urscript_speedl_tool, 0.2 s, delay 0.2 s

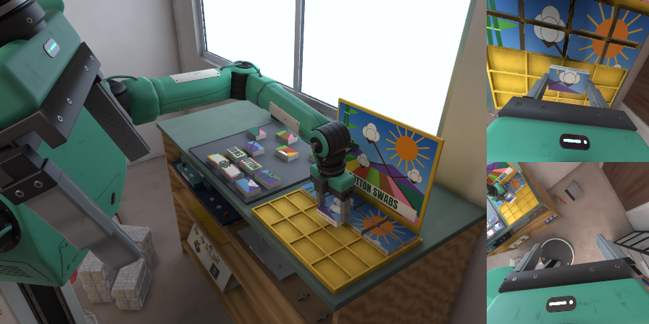R -95 153 224, 37 92 13, 15 8 -98, 110. L 205 601 747, 11 99 0, 52 -6 -86, 74. Base. Camera 673, -2 51 86, 100 5 0

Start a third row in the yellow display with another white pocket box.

speedl(in_tool([-0.001, 0.002, 0.000, 0.00, 0.00, 0.00]), a=5) # right
rq_move(0) # right
speedl(in_tool([0.001, 0.195, 0.030, -0.02, 0.03, -0.01]), a=5) # left
rq_move(88) # left
set_base([0.000, 0.000, 0.00])
